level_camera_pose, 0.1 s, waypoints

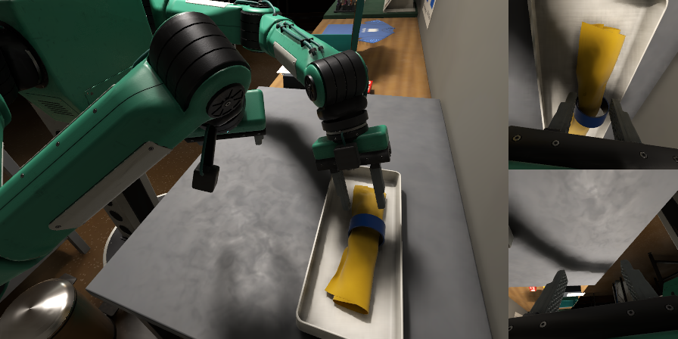R -61 249 373, -2 79 61, -100 0 -3, 74. L 152 358 315, 22 89 -40, 88 -36 -32, 46. Camera 417, -6 65 76, 100 10 0
R485562343498579561400500497074 L538589329522589460588464468046

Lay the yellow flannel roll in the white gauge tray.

L537585331522589460588464468046
